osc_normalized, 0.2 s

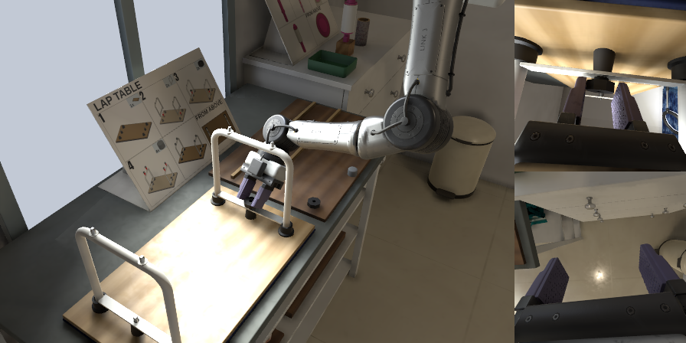R 201 -377 220, 42 6 -91, 14 -99 0, 94. L 256 536 74, 6 66 -75, -100 10 0, 36. Base. Camera -226 1188 760, 47 -65 -60, -81 -58 1

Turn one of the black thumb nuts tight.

[0.000, 0.000, 0.000, 0.000, 0.000, 0.000, -1.00, 0.048, -0.009, 0.003, 0.001, -0.004, 0.014, 0.24, 0.000, 0.000, 0.000]
